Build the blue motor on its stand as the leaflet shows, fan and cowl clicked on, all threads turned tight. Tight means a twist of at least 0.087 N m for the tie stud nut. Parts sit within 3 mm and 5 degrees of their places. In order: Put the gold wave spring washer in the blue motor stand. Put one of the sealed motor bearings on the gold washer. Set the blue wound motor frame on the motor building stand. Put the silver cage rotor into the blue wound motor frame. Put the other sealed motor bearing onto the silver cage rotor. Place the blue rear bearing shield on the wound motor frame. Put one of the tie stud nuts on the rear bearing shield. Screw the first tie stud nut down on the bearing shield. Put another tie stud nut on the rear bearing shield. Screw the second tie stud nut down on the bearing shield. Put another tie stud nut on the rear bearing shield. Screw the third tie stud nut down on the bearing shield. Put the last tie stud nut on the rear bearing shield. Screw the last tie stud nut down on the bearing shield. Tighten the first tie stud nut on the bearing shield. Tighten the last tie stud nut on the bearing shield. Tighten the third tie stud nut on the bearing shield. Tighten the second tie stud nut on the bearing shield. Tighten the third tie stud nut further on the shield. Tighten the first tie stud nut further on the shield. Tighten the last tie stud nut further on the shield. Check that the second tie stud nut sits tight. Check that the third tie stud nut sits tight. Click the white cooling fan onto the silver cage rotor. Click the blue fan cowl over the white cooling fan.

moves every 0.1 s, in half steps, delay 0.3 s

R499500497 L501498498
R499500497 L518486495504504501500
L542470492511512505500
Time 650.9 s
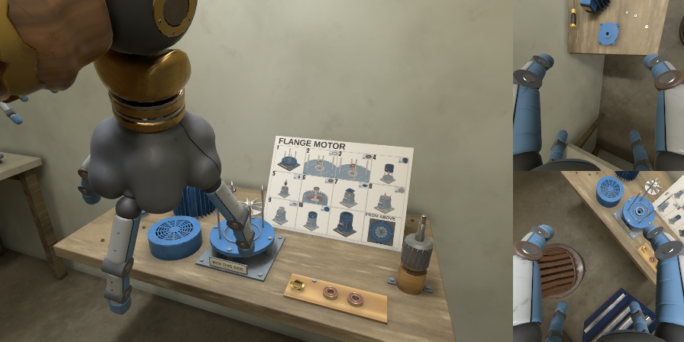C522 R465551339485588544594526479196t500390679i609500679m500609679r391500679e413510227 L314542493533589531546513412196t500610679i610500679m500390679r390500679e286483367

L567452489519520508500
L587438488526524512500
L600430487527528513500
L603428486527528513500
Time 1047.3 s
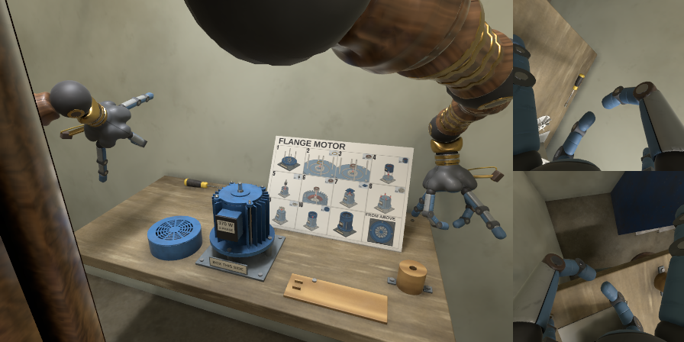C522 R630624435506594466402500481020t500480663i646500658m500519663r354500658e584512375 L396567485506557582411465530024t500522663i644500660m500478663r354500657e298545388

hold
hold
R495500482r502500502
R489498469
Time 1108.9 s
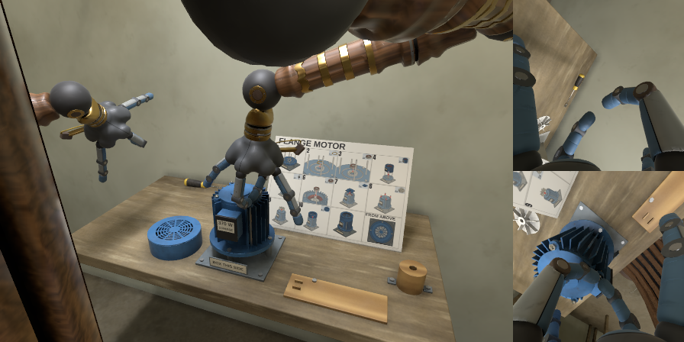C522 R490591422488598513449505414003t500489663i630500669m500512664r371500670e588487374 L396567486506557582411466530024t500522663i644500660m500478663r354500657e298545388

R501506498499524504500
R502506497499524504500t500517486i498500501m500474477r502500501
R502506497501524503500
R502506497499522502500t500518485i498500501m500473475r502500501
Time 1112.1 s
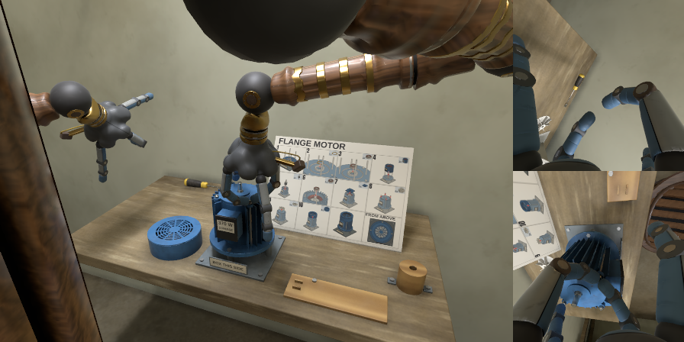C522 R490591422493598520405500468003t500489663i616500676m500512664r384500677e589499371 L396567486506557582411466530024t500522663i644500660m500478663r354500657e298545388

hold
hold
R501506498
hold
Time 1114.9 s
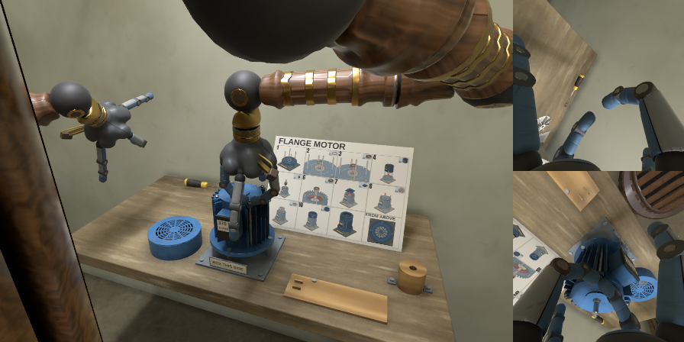C522 R490591422501599517405495530003t500489663i616500676m501512664r384500677e586511372 L396567486506557582411466530024t500522663i644500660m500478663r354500657e298545388

hold
hold
R501506498497514501500
R501506498496528502500
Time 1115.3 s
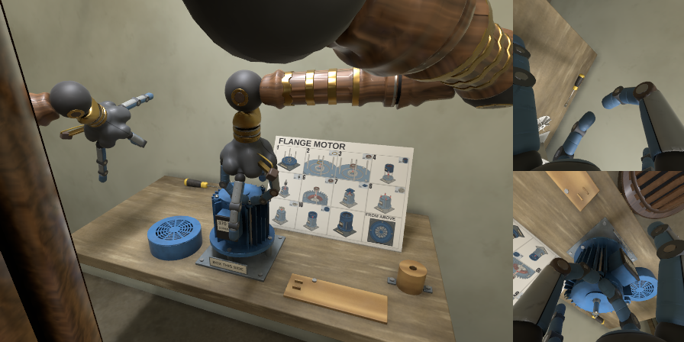C522 R490591422500599517405495530003t500489664i616500676m501512664r384500677e586511372 L396567486506557582411466530024t500522663i644500660m500478663r354500657e298545388

R501506498496534502500
R499506497498532503500
R499506497498520503500
hold
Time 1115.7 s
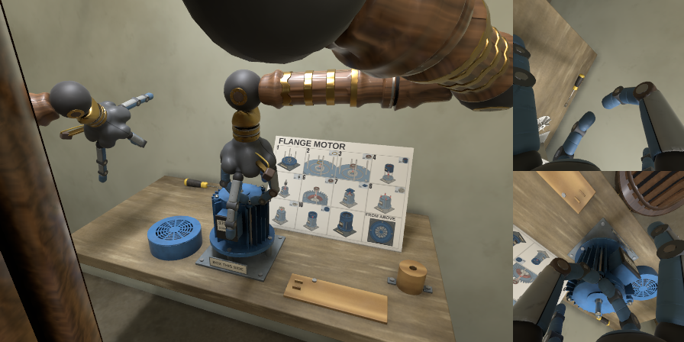C522 R490591422501599515408495539004t500489664i616500676m502512664r384500677e585513372 L396567486506557582411466530024t500522663i644500660m500478663r354500657e298545388

hold
hold
hold
hold
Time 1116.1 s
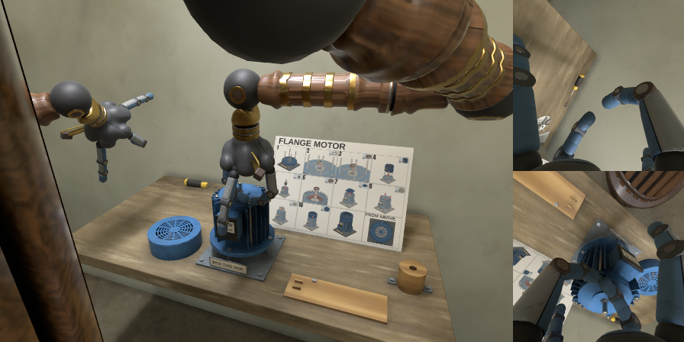C522 R490591422502599514415494552004t500489664i616500676m504512664r384500677e585516372 L396567486506557582411466530024t500522663i644500660m500478663r354500657e298545388

hold
hold
R501508496499514502500e497508501
R501508496497528505500e494516498
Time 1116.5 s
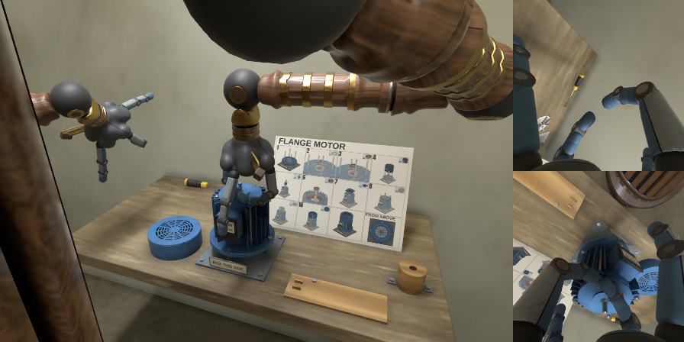C522 R490591422502599514415494552004t500489664i616500676m504512664r384500677e585516372 L396567486506557582411466530024t500522663i644500660m500478663r354500657e298545388

R499508494494534506500
R499508494495532504500
R499508494498520503500
hold
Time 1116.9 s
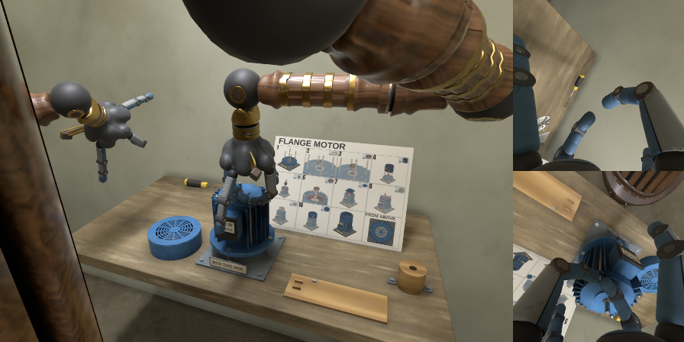C522 R490591422502599513420494560004t500489664i616500676m505512664r384500677e584517372 L396567486506557582411466530024t500522663i644500660m500478663r354500657e298545388

hold
hold
hold
hold
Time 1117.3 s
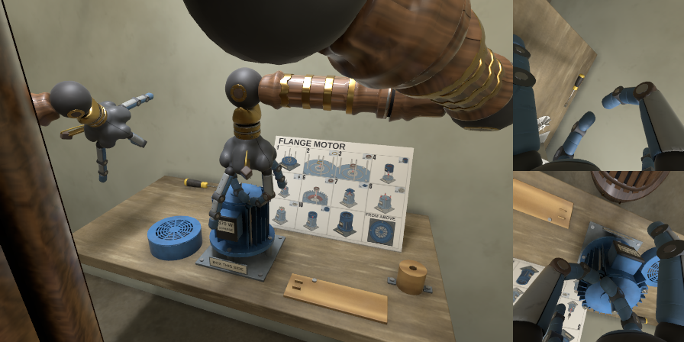C522 R491591422501599510431493572004t500489664i616500676m506512664r384500677e584520371 L396567486506557582411466530024t500522663i644500660m500478663r354500657e298545388

hold
hold
R496506495499512502500
R496506495497526505500
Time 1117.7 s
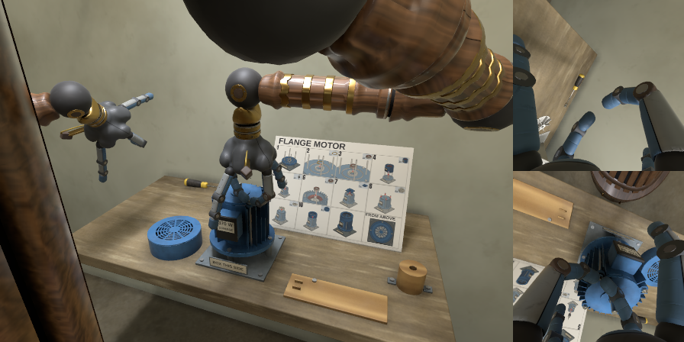C522 R491591422501599510431493572004t500489664i616500676m506512664r384500677e584520371 L396567486506557582411466530024t500522663i644500660m500478663r354500657e298545388

R498506496496532507500
R498506496497530505500
R496506495498518503500
R496506495499506502500
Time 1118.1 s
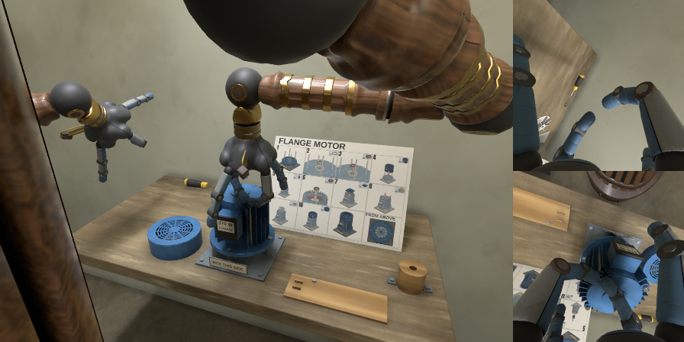C522 R491591422501600509438493578003t500489664i616500676m506512664r384500677e584522370 L396567486506557582411466530024t500522663i644500660m500478663r354500657e298545388

hold
hold
hold
hold
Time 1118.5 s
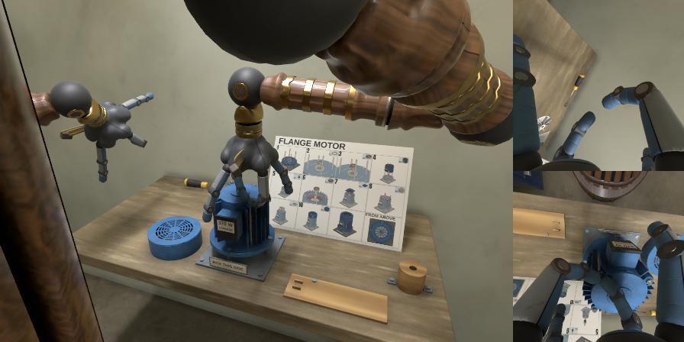C522 R491591422499600508450493586003t500490663i616500676m507512664r384500677e583525369 L396567486506557582411465530024t500522663i644500660m500478663r354500657e298545388

hold
hold
R498506496498512503500
R498506496498526506500e497518491
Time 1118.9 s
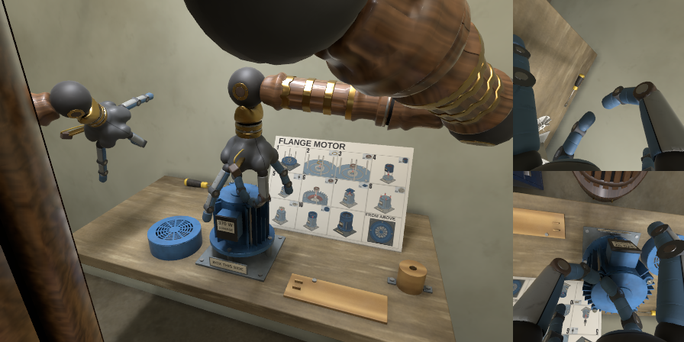C522 R491591422499600508450493587003t500490663i616500676m507512664r384500677e583525369 L396567486506557582411465530024t500522663i644500660m500478663r354500657e298545388

R498506496498532506500
R498506496498530506500
R497506498497520505500
hold
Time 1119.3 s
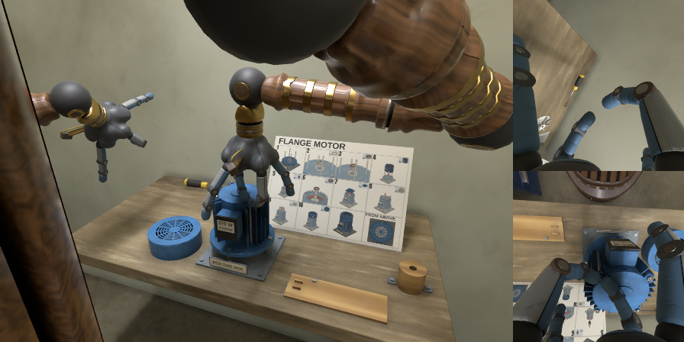C522 R491591422498600507459493591003t500490663i616500676m507512664r384500677e583526368 L396567486506557582411466530024t500522663i644500660m500478663r354500657e298545388

hold
hold
hold
hold
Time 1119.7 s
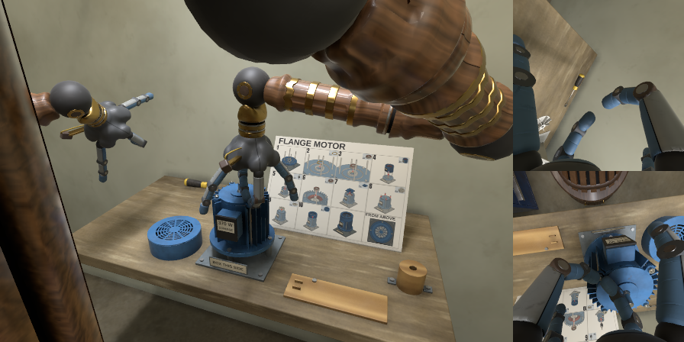C522 R491591422496600506472493596003t500490663i616500676m507512664r384500677e583529366 L396567486506557582411465530024t500522663i644500660m500478663r354500657e298545388

hold
hold
R497506498501514503500
R497506498498528506500
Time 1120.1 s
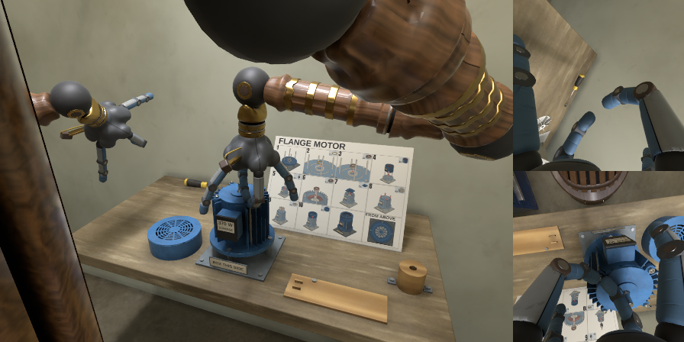C522 R491591422496600506472493596003t500490663i616500676m507512664r384500677e583529366 L396567486506557582411465530024t500522663i644500660m500478663r354500657e298545388

R497506498498534506500
R497506498498532506500e500520486
R497506498499520504500
hold
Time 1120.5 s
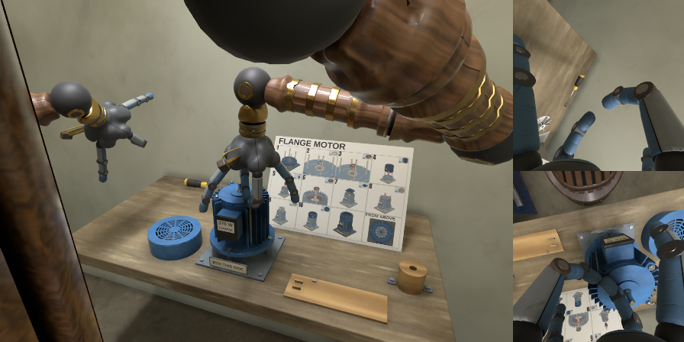C522 R491591422495600506482493598003t500489663i616500676m507512664r384500677e583532364 L396567486506557582411466530024t500522663i644500660m500478663r354500657e298545388

hold
hold
hold
hold
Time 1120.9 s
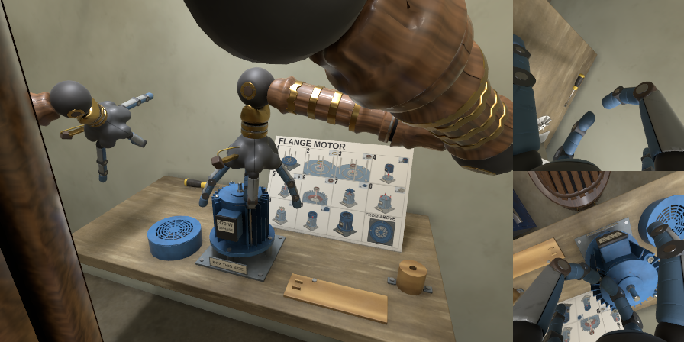C522 R491591422493600506496493600003t500489663i616500676m508512664r384500677e583534362 L396567486506557582411465530024t500522663i644500660m500478663r354500657e298545388

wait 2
R501498498500500500500
hold
R499500497
hold
R502498497500500500500
hold
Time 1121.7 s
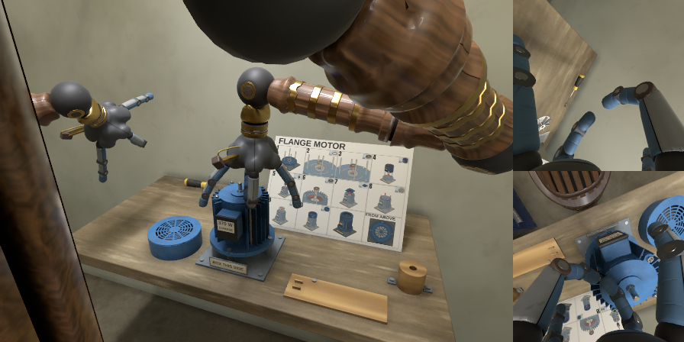C522 R491591422493600506496493600003t500489664i616500676m508512664r384500677e583534362 L396567486506557582411466530024t500522663i644500660m500478663r354500657e298545388

hold
hold
Rt500521480m493468467
Rt500509492m496485488
Rt500499500m500500501
